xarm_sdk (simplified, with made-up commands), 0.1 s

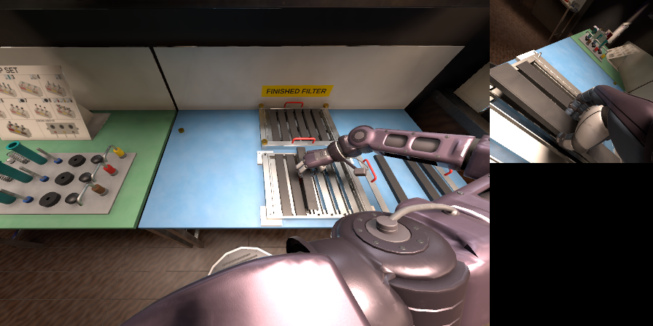R 317 -335 69, 2 3 -100, 38 92 3, 27, tips 13 20 104, 20 59 105, 5 60 105, -8 35 47, -18 35 43. Base. Head -20 56. Camera 116 -28 575, 53 -19 -83, -34 -94 0
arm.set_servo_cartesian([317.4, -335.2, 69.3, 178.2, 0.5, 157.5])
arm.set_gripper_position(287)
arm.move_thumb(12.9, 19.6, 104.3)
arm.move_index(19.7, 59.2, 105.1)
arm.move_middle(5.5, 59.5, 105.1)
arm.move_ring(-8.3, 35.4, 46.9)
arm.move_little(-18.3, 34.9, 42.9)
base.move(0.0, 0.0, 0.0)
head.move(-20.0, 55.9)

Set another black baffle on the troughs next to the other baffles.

arm.set_servo_cartesian([307.0, -343.3, 51.9, 178.7, 0.0, 160.0])
arm.set_gripper_position(134)
arm.move_thumb(13.9, 34.3, 100.4)
arm.move_index(18.8, 50.8, 103.2)
arm.move_middle(5.1, 52.0, 103.1)
arm.move_ring(-8.4, 34.7, 47.4)
arm.move_little(-18.0, 34.9, 42.8)
base.move(0.0, 0.1, 0.0)
head.move(-19.9, 55.9)
